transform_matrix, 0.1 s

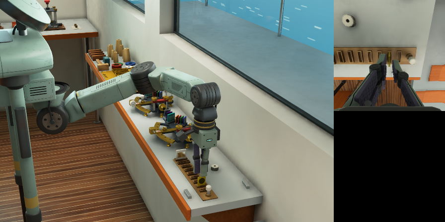R 585 -465 66, 0 0 -100, -10 -99 0, 12. Base. Camera -29 -1547 776, 38 84 -38, 91 -41 1
matrix: 0.995 -0.101 0.002 0.585 -0.101 -0.995 0.004 -0.465 0.001 -0.004 -1.000 0.066; gripper: 0.012
base: 0.000 0.000 0.000

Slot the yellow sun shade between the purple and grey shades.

matrix: 0.995 -0.105 0.003 0.585 -0.105 -0.995 -0.005 -0.464 0.003 0.004 -1.000 0.056
